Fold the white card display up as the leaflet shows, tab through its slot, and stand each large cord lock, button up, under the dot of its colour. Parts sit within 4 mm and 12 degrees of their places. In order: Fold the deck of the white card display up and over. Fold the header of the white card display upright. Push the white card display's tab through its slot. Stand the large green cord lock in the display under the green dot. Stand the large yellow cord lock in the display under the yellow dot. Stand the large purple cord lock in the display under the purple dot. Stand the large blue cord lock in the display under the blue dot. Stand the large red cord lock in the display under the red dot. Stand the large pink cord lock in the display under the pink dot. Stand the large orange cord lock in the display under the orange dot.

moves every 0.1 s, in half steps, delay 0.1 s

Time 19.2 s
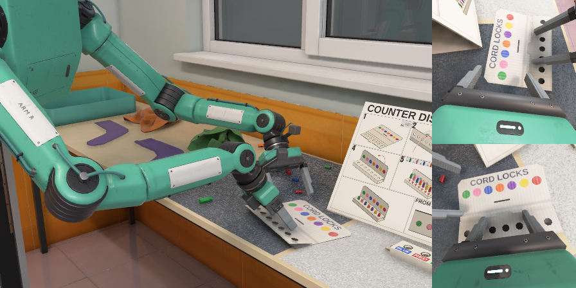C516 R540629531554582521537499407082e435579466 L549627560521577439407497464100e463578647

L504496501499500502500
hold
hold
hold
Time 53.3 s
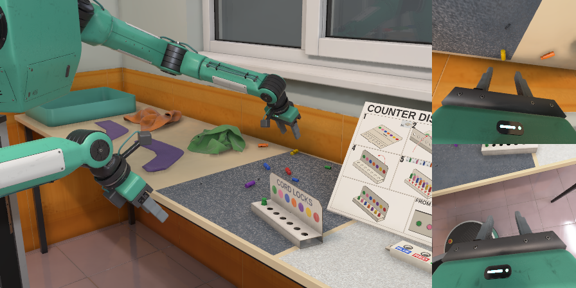C516 R468606495550579536559500419049e373559412 L563616666535582545430491571050e464548683

L504546505490482490500e505518482
L506550509496492495500
L506542509
L502526504
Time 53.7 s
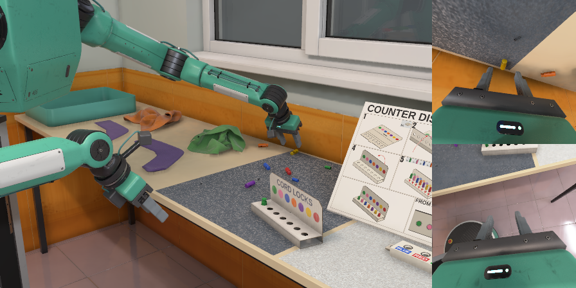C516 R468606495550579536559500419049e373559412 L564626667534583544421500561050e464553680

hold
hold
L497498501
hold
hold
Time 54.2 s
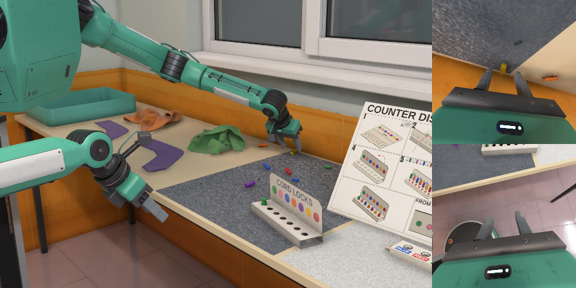C516 R468606495550579536559500419049e373559412 L565628667534583544421500561050e465554679

hold
L497500498500500500490
L498504496
L497508493500500500483
L497508493
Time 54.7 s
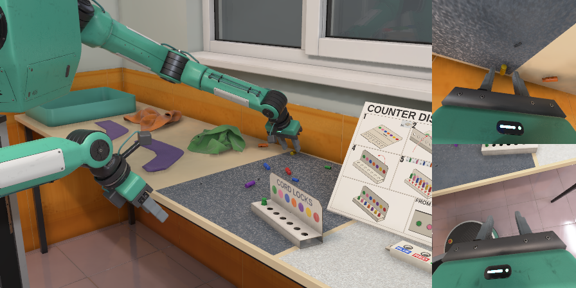C516 R468606495550579536559500419049e373559412 L564629667534583544421500561032e465554678

L497508493500500500496
L499508497
L499508502
L501506506
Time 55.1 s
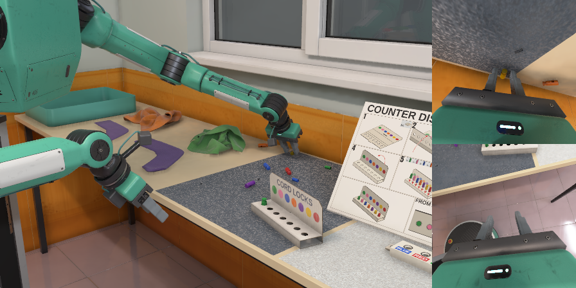C516 R468606495550579536559500419049e373559412 L564631666534583544421500561028e465555677

L503504507
L503502507
L503502507
L503502507
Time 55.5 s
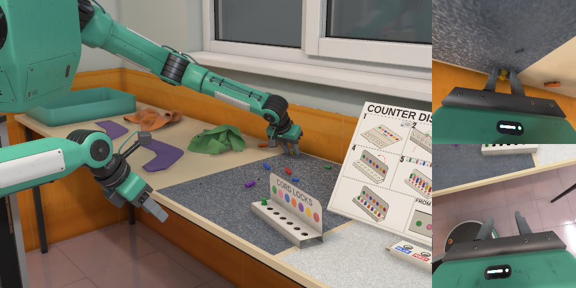C516 R468606495550579536559500419049e373559412 L565632667534583544421500561028e465556676

L497498501
hold
L498498499
hold
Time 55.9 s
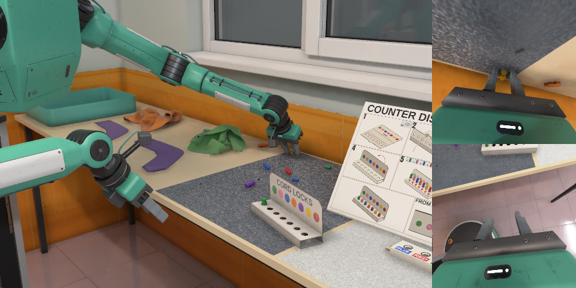C516 R468606495550579536559500419049e373559412 L565633667534583544421500561028e465556676

hold
hold
L498498499500500500482
hold
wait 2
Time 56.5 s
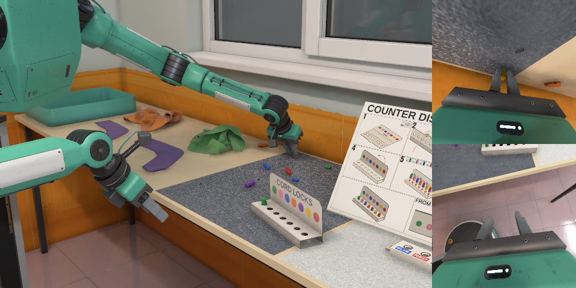C516 R468606495550579536559500419049e373559412 L565633667534583544421500561013e465556676

hold
L497498501501502498497
L497498501501502498497
L497498501500500500506
hold
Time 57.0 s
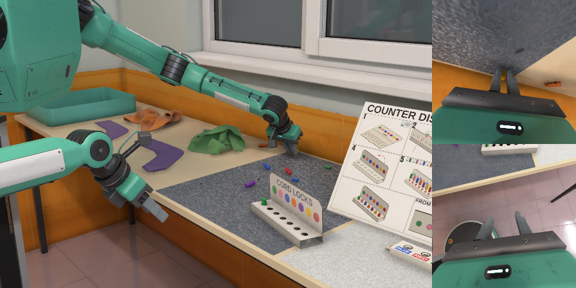C516 R468606495550579536559500419049e373559412 L565633667535583544422500562013e465556676

hold
hold
L496470495
L492442490500502500500
L489424480505510503500
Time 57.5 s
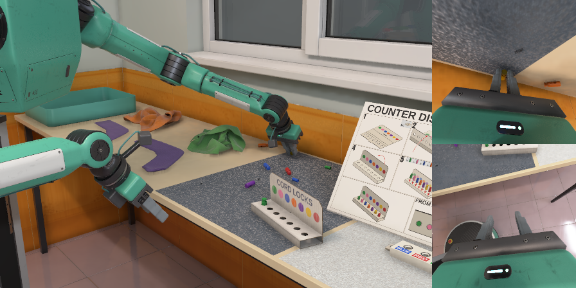C516 R468606495550579536559500419049e373559412 L565631667534583544421500562013e465556677

L487428469510522507500
L488430450517538514500
L489434434524552519500
L489438422528558522500e521468498
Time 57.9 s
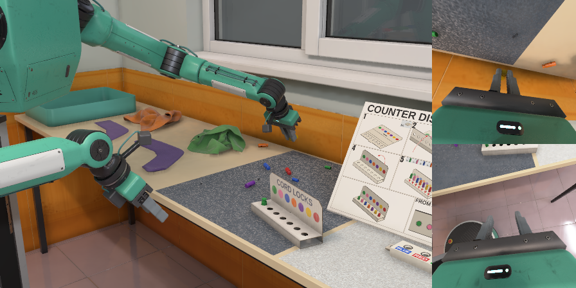C516 R468606495550579536559500419049e373559412 L563616661537582544432492573013e464550682

L486444415528558522500
L484450407530558520500
L483458401531558522500
L483462394532556520500
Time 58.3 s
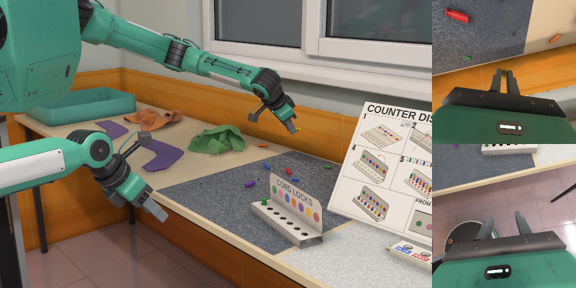C516 R468606495550579536559500419049e373559412 L560605643544579543470468590013e468545681

L482466388534556521500e542486454
L480470384534556521500e545486446
L482474385532554520500e544490440
L480478381534552518500e545490431
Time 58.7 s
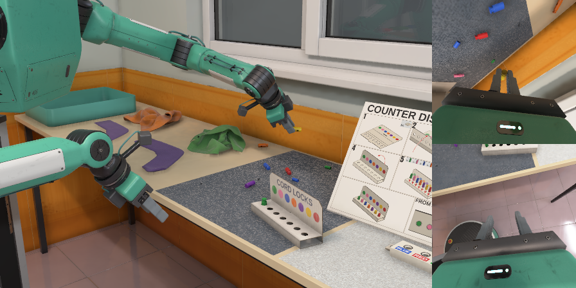C516 R468606495550579536559500419049e373559412 L557598621550576542513445583013e476542672

L481480383535550519500e546490423
L481484383535548519500e544488419
L480488381536548518500e541486416
L480490381536550518500
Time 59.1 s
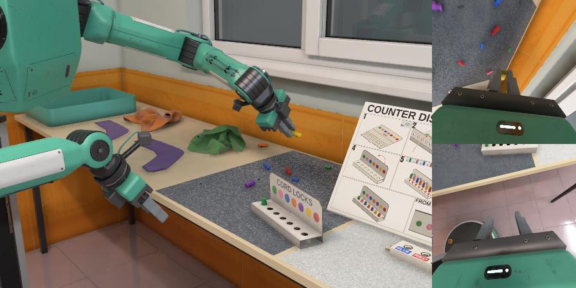C516 R468607495550579536559500419049e373559412 L553595596555573541548432555013e485540657

L481494383536548518500
L481498383539548517500
L480500381539548517500e525482393
L479502383542548517500
